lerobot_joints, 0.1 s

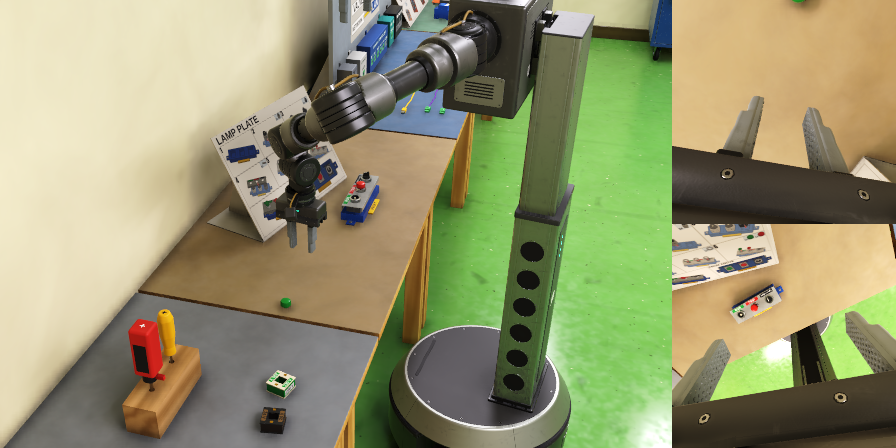R joints 150 1 -132 106 -35 48 -155, 452 -50 502, 0 0 -100, -14 -99 0, 110. L joints 84 73 -119 110 -58 -12 -149, 358 497 110, -1 0 -100, 100 -4 -1, 39. Torso joints 885. Base. Camera -379 1968 1166, 35 -78 -52, -92 -40 0
{"right_j1.pos": 149.6, "right_j2.pos": 0.7, "right_j3.pos": -131.6, "right_j4.pos": 105.7, "right_j5.pos": -34.8, "right_j6.pos": 47.8, "right_j7.pos": -155.0, "right_grip.pos": 100, "left_j1.pos": 84.3, "left_j2.pos": 73.3, "left_j3.pos": -119.0, "left_j4.pos": 109.6, "left_j5.pos": -57.8, "left_j6.pos": -12.1, "left_j7.pos": -149.4, "left_grip.pos": 35, "t1.pos": 885.1, "forward.pos": 0.0, "left.pos": 0.0, "turn_left.pos": 0.0}

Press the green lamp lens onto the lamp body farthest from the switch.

{"right_j1.pos": 149.6, "right_j2.pos": 0.7, "right_j3.pos": -131.7, "right_j4.pos": 105.6, "right_j5.pos": -34.8, "right_j6.pos": 47.9, "right_j7.pos": -155.1, "right_grip.pos": 100, "left_j1.pos": 82.1, "left_j2.pos": 76.7, "left_j3.pos": -118.2, "left_j4.pos": 99.4, "left_j5.pos": -54.9, "left_j6.pos": -7.0, "left_j7.pos": -152.0, "left_grip.pos": 35, "t1.pos": 885.1, "forward.pos": 0.2, "left.pos": 0.0, "turn_left.pos": 0.0}
